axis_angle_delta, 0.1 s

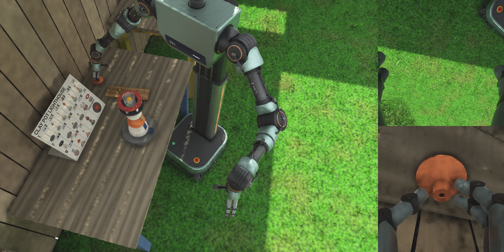R 262 -688 47, 21 -18 -96, 66 75 0, 34, tips 0 -26 146, 12 25 147, -12 25 147. L 467 510 339, 1 -1 -100, -83 -56 0, 126, tips 0 79 143, 12 -78 144, -12 -78 144. Base. Camera 808 555 1444, -39 -31 -87, -62 78 0

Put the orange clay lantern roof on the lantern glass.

right position: 0.0 -0.1 -0.3; rotation: -0.94 0.18 -0.30 0.3; gripper: 3.4; thumb: 0.0 0.0 0.0; index: 0.0 0.0 0.0; middle: 0.0 0.0 0.0
left position: 0.0 0.0 0.0; thumb: 0.0 0.1 0.0; index: 0.0 0.0 0.1; middle: 0.0 0.0 0.1
base: 0.0 0.0 0.0
